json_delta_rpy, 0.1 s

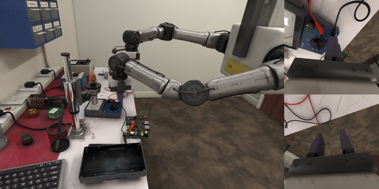R 611 -186 125, 0 5 -100, -17 -98 -5, 40. L 674 43 59, 0 0 -100, -98 -21 0, 0. Base. Camera 671 746 438, -13 -88 -45, -99 12 5

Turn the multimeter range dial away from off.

{"left": {"position": {"x": 4.3, "y": 5.3, "z": 3.9}, "rotation": {"roll": 0.1, "pitch": -0.8, "yaw": 1.4}, "grip": 0.32}}
